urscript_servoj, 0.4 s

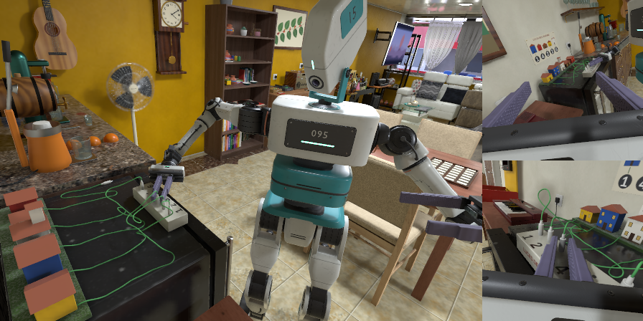R joints 97 139 -134 107 6 48 -132, 282 -493 64, 94 31 -14, 31 -95 1, 21. L joints 25 45 8 100 -50 88 -60, 422 213 291, 7 -100 -7, -99 -6 -15, 128. Torso joints 375. Base. Camera 962 -28 590, -88 -23 -42, -28 96 7
servoj([1.6863, 2.4303, -2.3326, 1.8612, 0.1054, 0.8321, -2.3069]) # right
rq_move(214) # right
servoj([0.4446, 0.7880, 0.1478, 1.7517, -0.8713, 1.5341, -1.0391]) # left
rq_move(0) # left
set_torso([0.375])
set_base([0.000, 0.000, 0.0000])

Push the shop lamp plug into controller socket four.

servoj([1.3046, 2.4233, -2.0108, 1.9862, 0.0967, 0.7457, -2.0516]) # right
servoj([0.4447, 0.7877, 0.1474, 1.7509, -0.8715, 1.5344, -1.0397]) # left
